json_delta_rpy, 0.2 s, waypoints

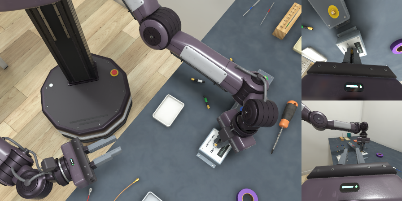R 554 169 195, -25 97 0, 96 25 12, 24. L 579 477 52, 5 -27 -96, 98 18 0, 7. Camera 736 221 869, -38 9 -92, 22 97 0

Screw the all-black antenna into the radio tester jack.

{"right": {"position": {"x": -0.2, "y": -0.4, "z": 0.2}, "rotation": {"roll": 0.1, "pitch": 0.0, "yaw": 0.0}}, "left": {"position": {"x": 2.6, "y": -1.4, "z": 0.8}, "rotation": {"roll": -0.1, "pitch": -0.2, "yaw": -25.4}, "grip": 0.00}}
